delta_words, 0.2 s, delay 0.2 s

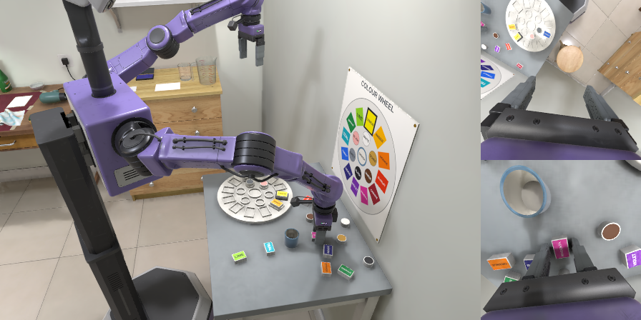R 238 843 726, 0 100 0, 9 0 100, 43. L 29 396 1187, 0 100 0, -55 0 84, 94. Base. Camera 864, -2 59 81, 100 3 0

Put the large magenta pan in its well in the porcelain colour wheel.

R up 1 tipaway 0 close 19 L right 0 B500500500
